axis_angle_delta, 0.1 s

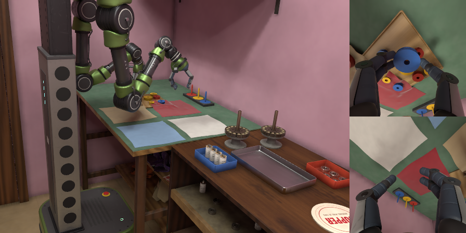R 485 -115 983, 21 2 -98, -77 62 -15, 49, tips 0 -34 145, 12 33 146, -12 33 146. L 411 280 883, 0 0 -100, 78 62 0, 48, tips 0 32 145, 12 -32 147, -12 -33 147. Base. Camera -405 -1582 1445, 47 81 -35, 87 -48 6

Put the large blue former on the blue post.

right position: 0.0 0.0 0.0; gripper: 5.0; thumb: 0.0 0.0 0.0; index: 0.0 0.1 0.0; middle: 0.0 0.1 0.0
left position: 4.5 -2.0 2.1; rotation: -0.01 0.03 -1.00 1.9; gripper: 3.3; thumb: 0.0 -1.3 -0.3; index: 0.0 1.0 -0.2; middle: 0.0 1.0 -0.2
base: 0.0 0.0 0.0
